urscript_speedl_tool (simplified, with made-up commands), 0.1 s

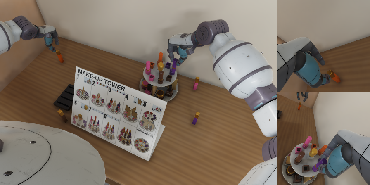R 157 690 696, -3 100 2, -60 -4 80, 5, tips 21 39 153, 24 73 155, 9 55 80. L -488 800 927, 2 100 6, -11 6 -99, 19, tips 22 -31 153, 23 -85 155, 9 -55 93. Base. Camera 923, -1 80 60, 100 1 0

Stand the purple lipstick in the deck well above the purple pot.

right: speedl(in_tool([-0.019, 0.018, 0.064, 0.00, 0.01, -0.07]), a=5)
right: rq_move(255)
right: set_thumb([0.000, 0.000, 0.000])
right: set_index([0.000, 0.000, 0.000])
right: set_middle([0.000, 0.000, 0.000])
left: speedl(in_tool([0.001, -0.001, 0.006, 0.00, 0.00, 0.00]), a=5)
left: rq_move(215)
left: set_thumb([0.000, 0.000, 0.000])
left: set_index([0.000, 0.000, 0.000])
left: set_middle([0.000, 0.000, 0.000])
set_base([0.000, 0.000, 0.00])
